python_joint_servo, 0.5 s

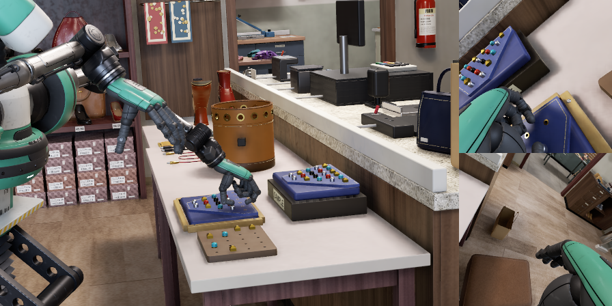R joints 119 58 -86 134 -102 90 -104, 406 -127 328, 0 0 -100, 100 0 0, 96, tips 15 -12 123, 21 106 124, 4 106 125, -13 107 122, -28 104 102. L joints -31 99 6 100 53 -29 61, 474 488 39, -1 -2 -100, -95 -31 1, 16, tips 15 -25 107, 17 -67 108, 6 -44 75, -9 -40 66, -21 -39 60. Torso joints 239. Camera 791 -1491 590, -17 97 -20, 99 16 -6
right.servo_j([2.079, 1.007, -1.493, 2.344, -1.776, 1.563, -1.811])
right.gripper.move(0.096)
right.move_thumb(0.015, -0.012, 0.123)
right.move_index(0.021, 0.106, 0.124)
right.move_middle(0.004, 0.106, 0.125)
right.move_ring(-0.013, 0.107, 0.122)
right.move_little(-0.028, 0.104, 0.102)
left.servo_j([-0.547, 1.736, 0.096, 1.751, 0.933, -0.503, 1.072])
left.gripper.move(0.016)
left.move_thumb(0.015, -0.025, 0.107)
left.move_index(0.017, -0.067, 0.108)
left.move_middle(0.006, -0.044, 0.075)
left.move_ring(-0.009, -0.040, 0.066)
left.move_little(-0.021, -0.039, 0.060)
torso.move(0.239)

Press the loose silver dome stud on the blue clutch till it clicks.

right.servo_j([2.080, 1.010, -1.492, 2.344, -1.775, 1.563, -1.813])
left.servo_j([-0.592, 1.747, 0.176, 1.892, 0.794, -0.625, 1.258])
left.gripper.move(0.012)
left.move_thumb(0.017, -0.028, 0.107)
left.move_index(0.017, -0.066, 0.108)
left.move_middle(0.007, -0.044, 0.074)
left.move_ring(-0.010, -0.040, 0.065)
left.move_little(-0.021, -0.039, 0.059)
